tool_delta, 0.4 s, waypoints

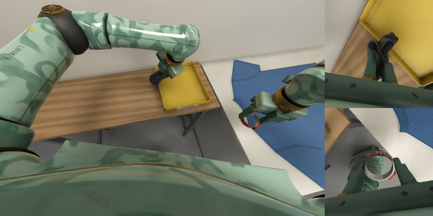R 337 381 150, 0 100 0, 95 0 -31, 60. L 2 370 373, -28 89 36, 55 46 -70, 12. Base. Camera 504, 0 89 45, 100 0 0

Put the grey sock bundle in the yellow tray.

R505492502500500500496 L577491505500515530494 B500500500
